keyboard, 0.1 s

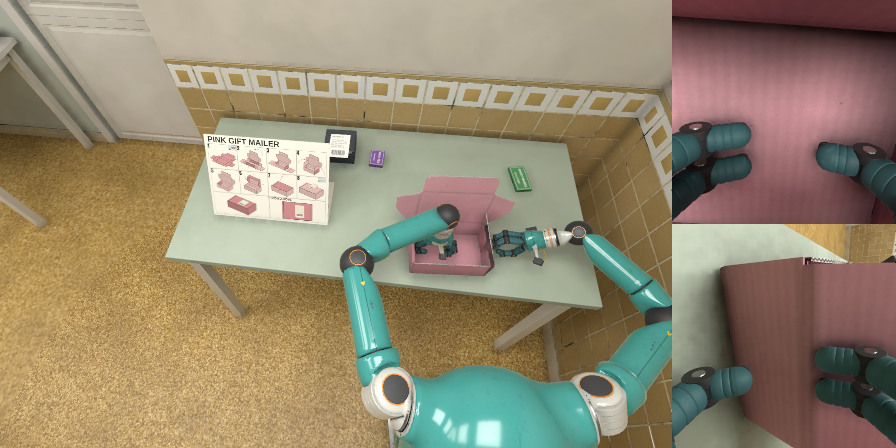R 470 1105 552, -87 49 5, -49 -87 3, 39, tips 0 -29 129, 12 28 131, -12 28 131. L 290 1171 570, 1 100 -1, -100 1 5, 40, tips 0 29 129, 12 -28 131, -12 -28 131. Base. Camera 1174, -3 86 51, 100 3 0

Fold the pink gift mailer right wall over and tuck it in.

R> a9 r4 w1 l1 x1 L> z3
